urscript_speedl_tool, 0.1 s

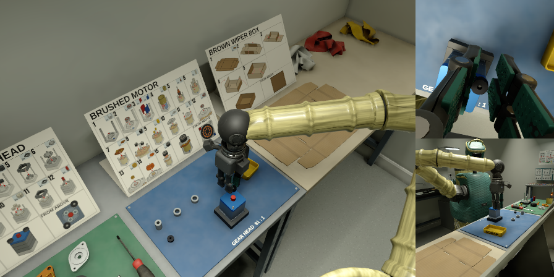R 70 779 538, -1 100 1, 70 0 71, 21. Camera 890, 1 74 67, 100 -1 0

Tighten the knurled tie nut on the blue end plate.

speedl(in_tool([0.000, 0.000, 0.000, 0.00, 0.00, 0.00]), a=5)
rq_move(228)
